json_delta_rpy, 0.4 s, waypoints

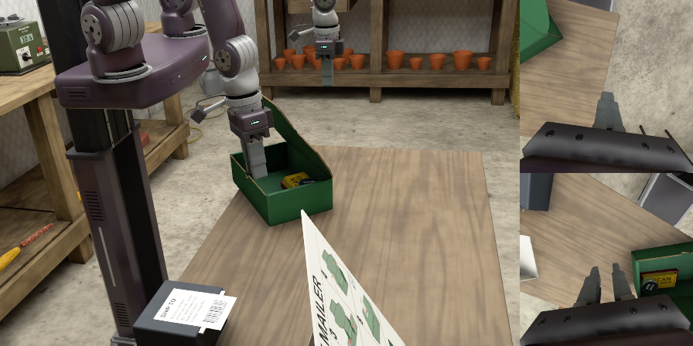R 388 -320 187, 10 -4 -99, -57 82 -9, 24. L 451 213 197, 0 0 -100, 1 100 0, 0. Base. Camera 665 -1202 640, -26 85 -45, 96 25 -8

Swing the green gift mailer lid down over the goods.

{"right": {"position": {"x": 4.1, "y": 61.5, "z": -43.4}, "rotation": {"roll": 4.0, "pitch": -19.1, "yaw": 0.9}, "grip": 0.46}, "left": {"position": {"x": -0.4, "y": 2.0, "z": -0.2}, "rotation": {"roll": -0.1, "pitch": -0.1, "yaw": 0.4}}, "base": {"forward": 0.0, "left": -0.6, "turn_left": 0.0}}
